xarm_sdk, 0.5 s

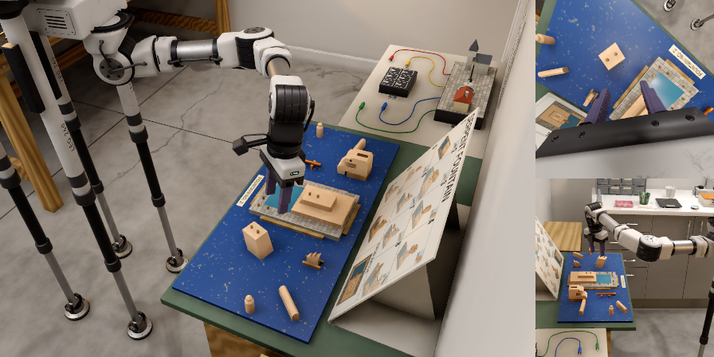R 743 -250 117, -11 -10 -99, -66 75 0, 52. Base. Camera 990 -937 807, -27 70 -66, 95 32 -5
arm.set_servo_cartesian([743.2, -250.1, 117.0, 180.0, -8.7, -138.3])
arm.set_gripper_position(406)
base.move(0.0, 0.0, 0.0)

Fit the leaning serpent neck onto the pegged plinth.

arm.set_servo_cartesian([729.3, -276.8, 113.7, 179.9, -4.2, -174.1])
base.move(0.0, 0.2, 0.0)
